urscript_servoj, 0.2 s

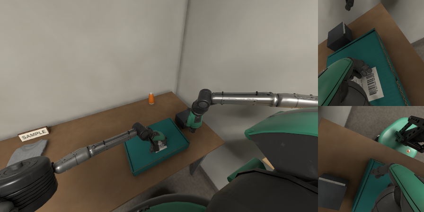R joints 76 90 -98 126 67 -66 -124, 370 -379 224, 72 -19 -67, -64 17 -75, 96, tips 15 -12 123, 24 106 124, 6 106 126, -10 40 66, -21 39 59. L joints 60 3 -97 72 70 -45 -7, 358 -167 85, -9 12 -99, -18 97 13, 82, tips 15 2 125, 21 -95 125, 4 -96 125, -12 -97 122, -28 -97 106. Torso joints 420. Base. Head -26 41. Camera 78 -37 688, 67 -33 -66, -43 -90 0
servoj([1.3331, 1.5746, -1.7040, 2.2035, 1.1699, -1.1576, -2.1560]) # right
rq_move(0) # right
set_thumb([0.015, -0.012, 0.123]) # right
set_index([0.024, 0.106, 0.124]) # right
set_middle([0.006, 0.106, 0.126]) # right
set_ring([-0.010, 0.040, 0.066]) # right
set_little([-0.021, 0.039, 0.059]) # right
servoj([1.0479, 0.0561, -1.6902, 1.2595, 1.2256, -0.7830, -0.1275]) # left
rq_move(37) # left
set_thumb([0.015, 0.002, 0.125]) # left
set_index([0.021, -0.095, 0.125]) # left
set_middle([0.004, -0.096, 0.125]) # left
set_ring([-0.012, -0.097, 0.122]) # left
set_little([-0.028, -0.097, 0.106]) # left
set_torso([0.420])
set_base([0.000, 0.000, 0.0000])
set_head([-0.4494, 0.7193])

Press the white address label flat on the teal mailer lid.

set_middle([0.006, 0.107, 0.125]) # right
servoj([1.0444, 0.0610, -1.6970, 1.2813, 1.2086, -0.7867, -0.1020]) # left
rq_move(35) # left
set_index([0.021, -0.095, 0.126]) # left
set_middle([0.005, -0.096, 0.125]) # left
set_ring([-0.012, -0.096, 0.122]) # left
set_little([-0.027, -0.098, 0.106]) # left
set_base([0.000, 0.000, -0.0001])
